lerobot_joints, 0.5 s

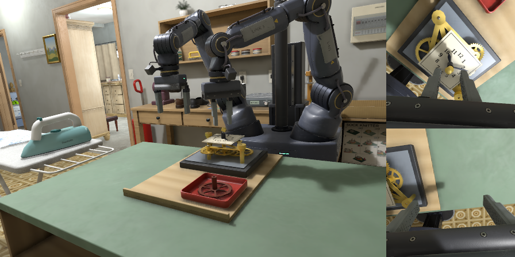R joints -7 10 -4 100 -20 72 11, 412 -264 171, 0 0 -100, -4 -100 0, 110. L joints -42 41 -3 81 -14 71 86, 433 -64 144, 0 -1 -100, 65 -76 1, 32. Torso joints 483. Base. Camera 1162 298 311, -82 -53 -22, -53 85 -8
{"right_j1.pos": -6.6, "right_j2.pos": 9.6, "right_j3.pos": -4.3, "right_j4.pos": 100.0, "right_j5.pos": -20.1, "right_j6.pos": 72.3, "right_j7.pos": 11.3, "right_grip.pos": 100, "left_j1.pos": -41.9, "left_j2.pos": 40.8, "left_j3.pos": -2.8, "left_j4.pos": 81.1, "left_j5.pos": -13.9, "left_j6.pos": 71.3, "left_j7.pos": 85.9, "left_grip.pos": 29, "t1.pos": 483.5, "forward.pos": 0.0, "left.pos": 0.0, "turn_left.pos": 0.0}

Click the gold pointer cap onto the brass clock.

{"right_j1.pos": -6.6, "right_j2.pos": 9.6, "right_j3.pos": -4.3, "right_j4.pos": 100.0, "right_j5.pos": -20.1, "right_j6.pos": 72.3, "right_j7.pos": 11.3, "right_grip.pos": 100, "left_j1.pos": -41.5, "left_j2.pos": 41.7, "left_j3.pos": -3.0, "left_j4.pos": 83.3, "left_j5.pos": -14.1, "left_j6.pos": 68.1, "left_j7.pos": 86.1, "left_grip.pos": 29, "t1.pos": 483.5, "forward.pos": -0.1, "left.pos": 0.2, "turn_left.pos": 0.0}
